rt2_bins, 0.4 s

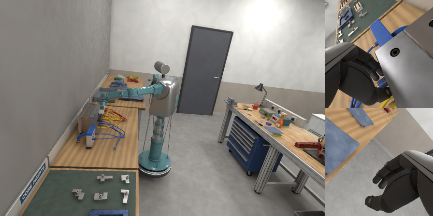R 274 -504 238, 0 0 -100, 35 -94 0, 28, tips 15 25 125, 21 69 125, 4 68 125. L 472 621 159, 8 -1 -100, 40 -91 4, 26, tips 16 -27 124, 21 -67 125, 4 -68 125. Base. Camera -360 2105 989, 16 -92 -36, -97 -22 14

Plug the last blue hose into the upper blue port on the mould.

0 128 128 128 128 128 128 182 128 128 128 128 128 128 128 128 128 113 127 122 135 115 116 192 128 128 128 128 129 128 128 129 128 128 128 128
